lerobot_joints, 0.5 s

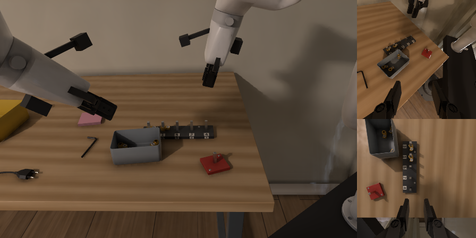R joints -67 -29 67 127 45 63 -75, 509 -219 976, 16 21 -96, 81 -59 1, 28. L joints 8 -19 0 135 49 66 -87, 428 129 1031, 1 -70 -72, -96 -21 19, 58. Camera -65 244 1278, 73 -45 -51, -55 -83 -5
{"right_j1.pos": -66.9, "right_j2.pos": -28.9, "right_j3.pos": 67.4, "right_j4.pos": 126.7, "right_j5.pos": 44.8, "right_j6.pos": 62.5, "right_j7.pos": -74.9, "right_grip.pos": 32, "left_j1.pos": 8.2, "left_j2.pos": -19.1, "left_j3.pos": 0.0, "left_j4.pos": 135.2, "left_j5.pos": 49.1, "left_j6.pos": 65.7, "left_j7.pos": -87.4, "left_grip.pos": 66}

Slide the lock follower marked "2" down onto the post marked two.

{"right_j1.pos": -62.9, "right_j2.pos": -34.6, "right_j3.pos": 46.5, "right_j4.pos": 131.3, "right_j5.pos": 40.8, "right_j6.pos": 74.1, "right_j7.pos": -86.9, "right_grip.pos": 32, "left_j1.pos": 13.0, "left_j2.pos": 1.2, "left_j3.pos": 12.8, "left_j4.pos": 120.4, "left_j5.pos": 30.1, "left_j6.pos": 49.5, "left_j7.pos": -70.9, "left_grip.pos": 28}
